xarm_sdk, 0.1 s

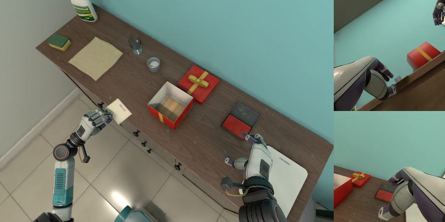R 581 -62 984, 24 49 -84, 97 -6 24, 70, tips 15 5 122, 21 90 123, 4 90 123, -13 90 119, -28 91 104. L 418 408 812, 90 -16 -40, -40 4 -91, 18, tips 15 -31 122, 21 -64 123, 4 -64 123, -13 -64 119, -27 -65 108. Camera 376 10 1552, 27 27 -92, 62 -78 -5
right.set_servo_cartesian([581.2, -62.2, 983.9, 164.1, -29.5, 94.2])
right.set_gripper_position(637)
right.move_thumb(14.5, 5.2, 122.4)
right.move_index(21.1, 89.8, 122.6)
right.move_middle(4.0, 90.0, 123.0)
right.move_ring(-12.5, 90.4, 119.4)
right.move_little(-27.5, 90.7, 103.6)
left.set_servo_cartesian([417.7, 407.6, 811.7, -113.8, -1.7, -99.5])
left.set_gripper_position(163)
left.move_thumb(15.1, -31.0, 121.7)
left.move_index(20.9, -64.2, 122.9)
left.move_middle(4.2, -63.6, 122.9)
left.move_ring(-12.7, -64.4, 119.1)
left.move_little(-27.2, -65.5, 107.7)

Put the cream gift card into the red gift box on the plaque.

right.set_servo_cartesian([581.1, -61.9, 984.1, 164.1, -29.5, 94.2])
right.set_gripper_position(638)
right.move_thumb(14.6, 4.5, 122.4)
right.move_index(21.0, 90.1, 123.3)
right.move_middle(4.0, 90.2, 123.0)
right.move_ring(-12.5, 90.6, 119.4)
right.move_little(-27.6, 90.9, 103.8)
left.set_servo_cartesian([432.0, 403.8, 804.6, -112.3, 0.1, -99.7])
left.set_gripper_position(141)
left.move_thumb(15.1, -34.0, 121.2)
left.move_index(20.9, -64.5, 122.8)
left.move_middle(4.1, -61.9, 122.9)
left.move_ring(-12.7, -62.4, 119.1)
left.move_little(-27.1, -64.0, 107.7)
